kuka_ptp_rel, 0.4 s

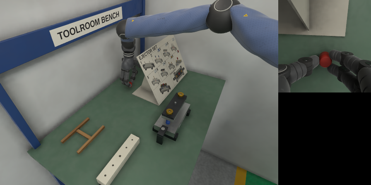R joints 105 22 -132 51 -69 35 26, 1022 -351 44, -1 4 -100, -8 100 4, 16, tips 0 -22 176, 15 18 178, -15 16 178. Torso joints 633. Base. Camera 419 265 655, 50 -59 -63, -77 -64 -1

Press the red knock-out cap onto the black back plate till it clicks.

PTP_REL {A1 0.96, A2 -1.42, A3 0.95, A4 3.22, A5 0.50, A6 -0.83, A7 4.42}
GRIP(1.3)
